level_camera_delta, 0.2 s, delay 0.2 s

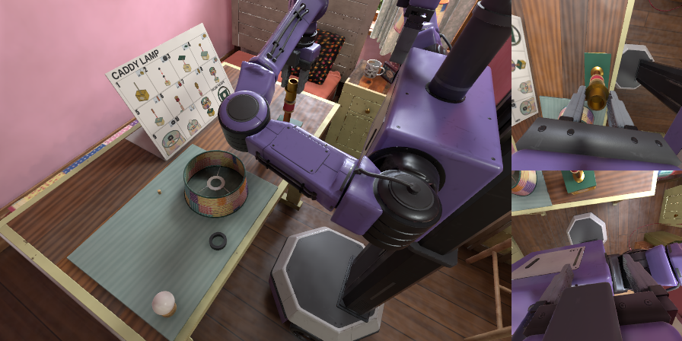R 344 270 599, 0 100 0, 46 0 89, 94. L 130 430 680, 0 100 0, 83 0 -56, 41. Base. Camera 1436, 4 77 64, 100 -5 0

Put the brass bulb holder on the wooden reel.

R499500501500500500500 L499509499499422499500 B500500500
